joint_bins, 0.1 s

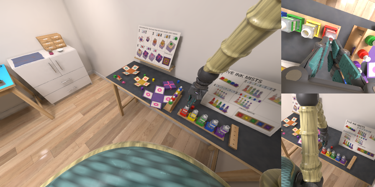R joints 154 -2 -2 128 6 -26 21, 575 -227 126, 0 0 -100, 45 89 0, 10. Torso joints 594. Camera 129 16 623, 67 14 -73, 21 -98 0

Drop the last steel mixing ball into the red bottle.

128 128 128 128 128 129 128 1 128
